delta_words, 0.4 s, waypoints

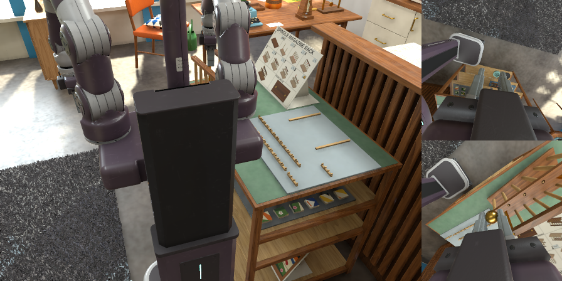R -3 617 1327, 0 100 -1, 3 1 100, 27. L -446 609 970, 0 100 0, -39 -1 92, 34. Base. Camera 908, 0 62 79, 100 1 0

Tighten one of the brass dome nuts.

R left 1 away 1 tipaway 0 close 26 L left 1 away 1 tipaway 0 B540537413
